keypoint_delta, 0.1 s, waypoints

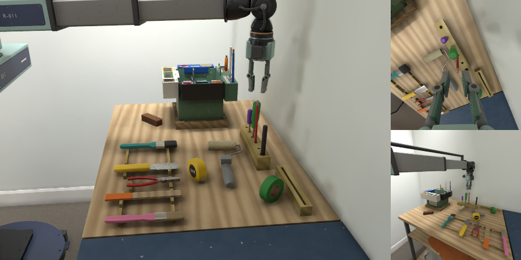R 183 340 1079, 0 100 -1, 93 0 -37, 24. Base. Camera 560, 0 41 91, 100 0 0

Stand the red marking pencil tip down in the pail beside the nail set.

R501511492501500502499500499 B500500500
